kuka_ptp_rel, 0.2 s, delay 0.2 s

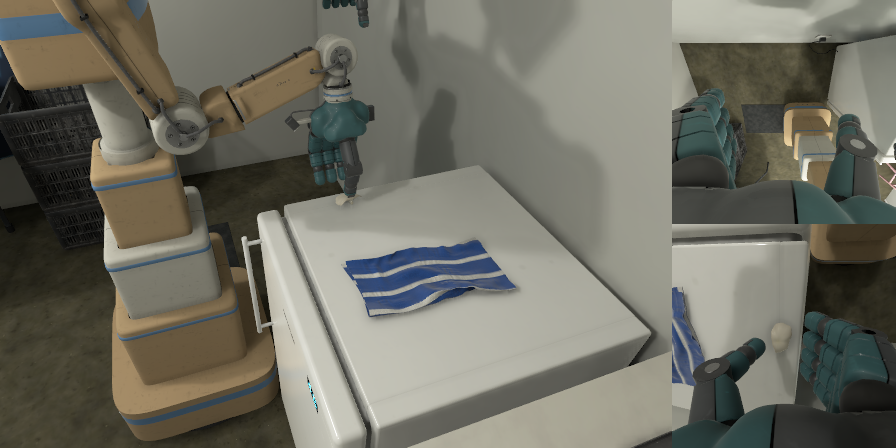R joints 12 -5 97 -17 -109 -91, 442 -265 56, 1 -19 -98, 0 98 -19, 55, tips 0 -42 181, 43 39 184, 14 39 184, -14 39 184, -43 39 184. L joints 53 18 62 21 -114 98, 646 244 258, 1 0 -100, 1 -100 0, 156, tips 0 97 180, 43 -93 183, 14 -93 183, -14 -93 183, -43 -93 183. Torso joints 685. Camera 140 -1075 667, 25 71 -65, 94 -33 0

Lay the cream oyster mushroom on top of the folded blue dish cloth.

R: PTP_REL {A1 -0.40, A2 0.10, A3 -1.95, A4 0.27, A5 2.27, A6 0.56}
R: GRIP(64.7)
